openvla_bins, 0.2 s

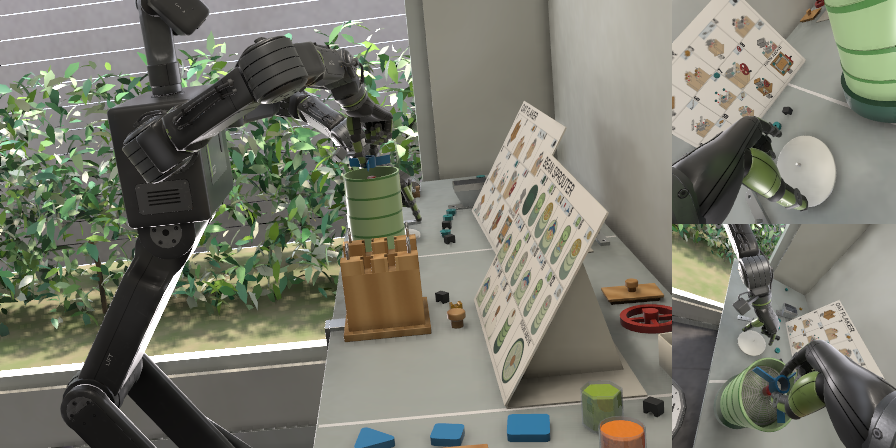R 67 -138 1804, 12 96 26, 53 -28 80, 13, tips 15 26 124, 15 66 126, 7 44 66, -10 41 59, -21 40 53. L 140 -18 2044, 12 96 26, -91 0 41, 67, tips 15 9 124, 15 -102 125, 6 -43 74, -10 -41 66, -21 -39 59. Base. Camera 583, -13 -96 -26

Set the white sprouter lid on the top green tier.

130 140 130 127 124 127 0 128 128 128 128 128 128 128 128 128 128 128 128 128 128 128 128 129 129 128 132 126 125 128 126 126 128 132 126 128 128 128 128 128 128 128 128 128 128 128 128
